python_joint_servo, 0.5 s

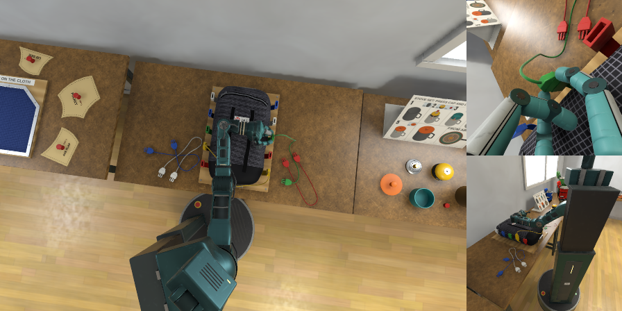R joints -73 41 52 -90 -95 -95, 436 407 165, 70 -30 -64, -60 22 -77, 36, tips 0 30 106, 22 13 157, -20 12 157. Torso joints 676. Base. Camera 205 205 1524, 2 12 -99, 96 -28 -1
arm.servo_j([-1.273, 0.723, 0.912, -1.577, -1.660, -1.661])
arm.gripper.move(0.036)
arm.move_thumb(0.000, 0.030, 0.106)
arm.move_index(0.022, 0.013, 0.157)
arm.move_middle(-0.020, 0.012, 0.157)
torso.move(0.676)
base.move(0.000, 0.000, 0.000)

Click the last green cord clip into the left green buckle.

arm.servo_j([-1.272, 0.719, 0.921, -1.579, -1.658, -1.666])
arm.gripper.move(0.055)
arm.move_thumb(0.000, 0.029, 0.106)
arm.move_index(0.033, 0.019, 0.154)
arm.move_middle(-0.033, 0.019, 0.154)
